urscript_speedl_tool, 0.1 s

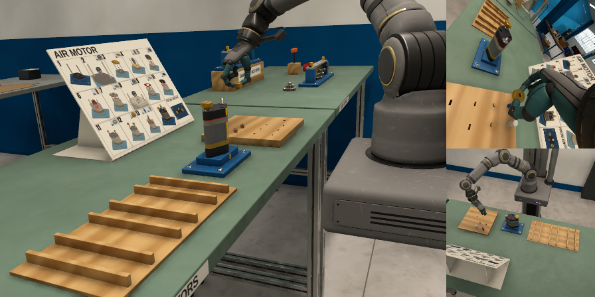R 26 170 1100, 0 100 1, -84 1 -55, 11, tips 15 22 91, 15 54 92, 6 37 53. Base. Camera 306, -2 29 96, 100 5 0

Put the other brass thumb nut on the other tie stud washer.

speedl(in_tool([0.072, 0.217, -0.052, -0.01, 0.00, -1.99]), a=5)
rq_move(255)
set_thumb([0.000, 0.000, 0.000])
set_index([0.000, 0.000, 0.000])
set_middle([0.000, 0.000, 0.000])
set_base([0.000, 0.000, 0.00])
